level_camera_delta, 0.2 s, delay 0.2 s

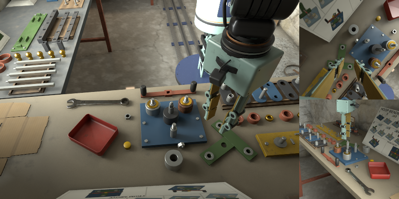R 171 468 325, 0 100 -2, -56 1 83, 44. Camera 562, -4 76 65, 100 5 0

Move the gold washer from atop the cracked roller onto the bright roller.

R446457574501500500500
